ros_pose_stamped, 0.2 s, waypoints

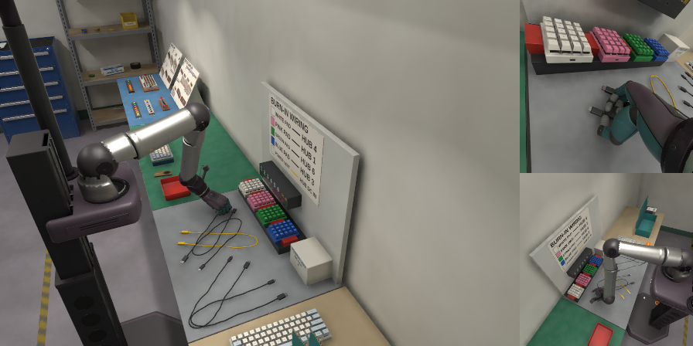R 484 208 795, 17 17 -97, 72 -69 0, 3, tips 17 30 106, 19 54 108, 7 44 74, -10 40 66, -22 39 60. Base. Camera 151 -1076 1838, 31 78 -54, 92 -38 -2
pose: {position: {x: 0.4839, y: 0.2080, z: 0.7953}, orientation: {x: -0.912, y: -0.391, z: -0.113, w: 0.047}}
gripper: {position: 0.0035}
thumb: {thumb_x: 0.0172, thumb_y: 0.0301, thumb_z: 0.1057}
index: {index_x: 0.0189, index_y: 0.0535, index_z: 0.1077}
middle: {middle_x: 0.0066, middle_y: 0.0436, middle_z: 0.0745}
ring: {ring_x: -0.0102, ring_y: 0.0401, ring_z: 0.0657}
little: {little_x: -0.0217, little_y: 0.0390, little_z: 0.0597}
base: {forward: 0.0000, left: 0.0000, turn_left: 0.000}

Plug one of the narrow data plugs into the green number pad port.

pose: {position: {x: 0.4829, y: 0.2090, z: 0.7930}, orientation: {x: -0.912, y: -0.391, z: -0.113, w: 0.047}}
gripper: {position: 0.0000}
thumb: {thumb_x: 0.0192, thumb_y: 0.0461, thumb_z: 0.0997}
index: {index_x: 0.0219, index_y: 0.0425, index_z: 0.0997}
middle: {middle_x: 0.0066, middle_y: 0.0436, middle_z: 0.0715}
ring: {ring_x: -0.0102, ring_y: 0.0401, ring_z: 0.0627}
little: {little_x: -0.0207, little_y: 0.0390, little_z: 0.0567}
